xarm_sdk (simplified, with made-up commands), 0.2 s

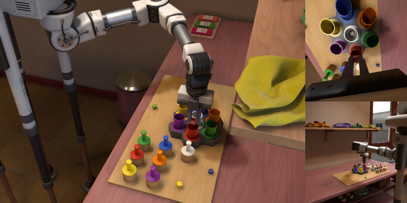R 753 -76 119, 1 0 -100, 100 1 1, 16. Base. Camera 895 -938 888, -25 74 -62, 95 32 0
arm.set_servo_cartesian([752.9, -75.9, 119.3, 179.5, 0.1, 90.3])
arm.set_gripper_position(123)
base.move(0.0, 0.0, 0.0)

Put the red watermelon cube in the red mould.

arm.set_servo_cartesian([752.7, -75.4, 110.7, 179.5, 0.1, 90.2])
arm.set_gripper_position(117)
base.move(-0.1, 0.0, 0.0)
